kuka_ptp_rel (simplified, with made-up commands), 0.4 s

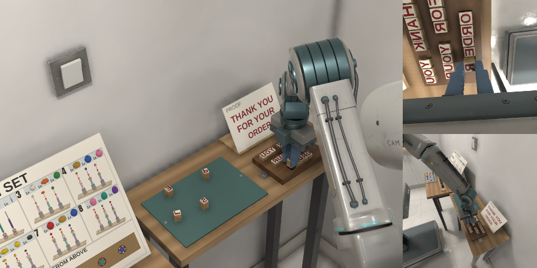R joints 26 49 -13 89 14 44 47, 535 -325 44, 0 0 -100, -100 2 0, 16. Torso joints 526. Base. Camera -171 533 1056, 59 -48 -64, -65 -76 -3

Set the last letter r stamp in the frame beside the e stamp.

PTP_REL {A1 0.22, A2 0.42, A3 0.07, A4 -0.20, A5 0.06, A6 -0.19, A7 -0.19}
GRIP(0.0)
